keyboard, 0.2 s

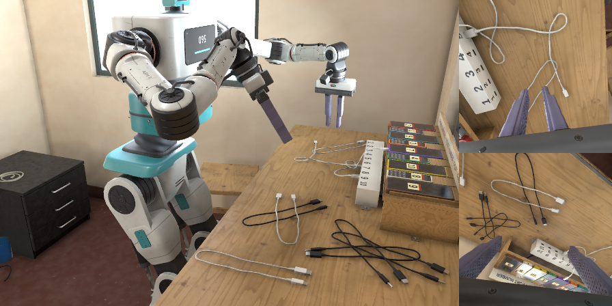R 137 333 987, 52 85 -6, -2 8 100, 128. L 378 436 1383, 9 98 15, -87 0 50, 26. Base. Camera 557, 0 37 93, 100 0 0

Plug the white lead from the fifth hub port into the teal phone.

L> a8 f6 w39 q19
